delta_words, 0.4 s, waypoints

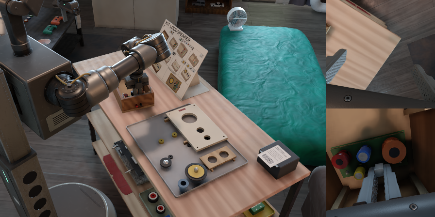R -124 1048 1357, 0 100 1, 93 -1 36, 12. L -477 788 1657, 0 100 0, -74 0 68, 110. Base. Camera 1892, 0 64 77, 100 -1 0

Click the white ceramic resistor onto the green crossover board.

R down 2 away 2 tipaway 0 open 15 L right 2 down 1 away 3 tipaway 0 B500500500
